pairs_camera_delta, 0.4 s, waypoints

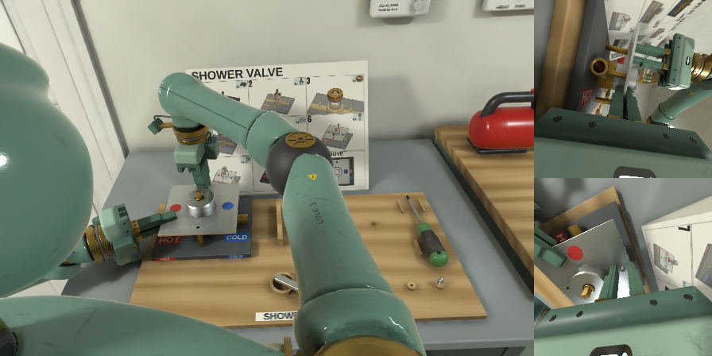R -137 13 813, 7 78 62, 14 -62 77, 17. L -193 82 755, 90 -30 32, -4 -79 -62, 4. Base. Camera 599, -5 -78 -62

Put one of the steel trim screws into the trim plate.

R: position x=+0 y=+0 z=+0 rotation rx=-3.4 ry=-39.9 rz=-31.4 | L: position x=+0 y=+0 z=+0 rotation rx=-0.1 ry=+0.0 rz=+0.0 grip=-4
